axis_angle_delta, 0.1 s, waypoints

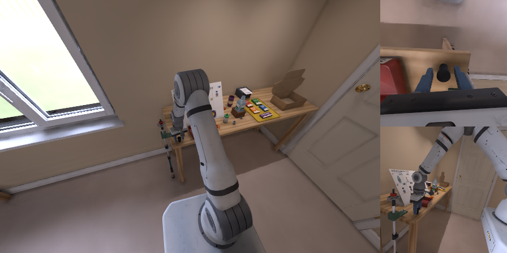R 584 72 30, 1 0 -100, -22 98 0, 44. Camera 3 131 749, 68 -16 -71, -23 -97 0

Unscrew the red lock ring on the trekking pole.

position: 0.0 0.0 4.5; rotation: 0.52 0.85 -0.08 0.3
